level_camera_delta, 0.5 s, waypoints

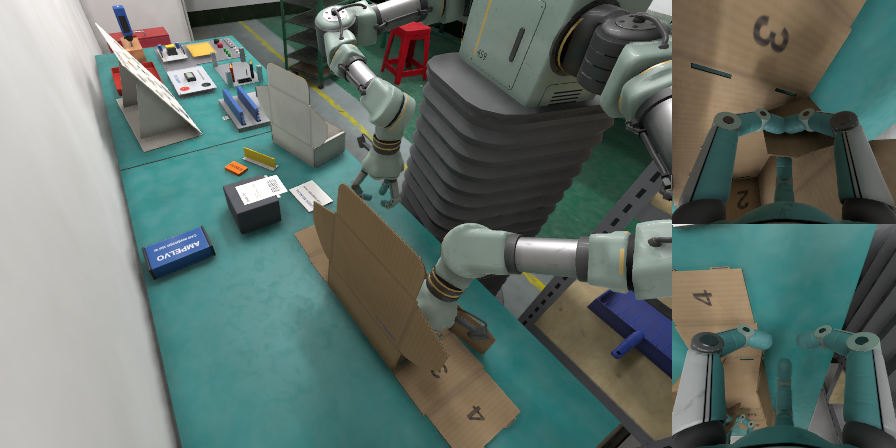R 120 567 628, 0 100 -1, 100 0 1, 31, tips 0 -23 133, 20 12 133, -20 12 133. L 146 619 283, -29 94 -19, -1 -20 -98, 1, tips 0 7 130, 5 -3 130, -11 -6 133. Base. Camera 655, 2 72 69, 100 -3 0

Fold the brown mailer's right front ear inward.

R499548499501500500500t500500500i501500500m499500500 L500503500500500500501t500488492i485508487m520511484 B500500500
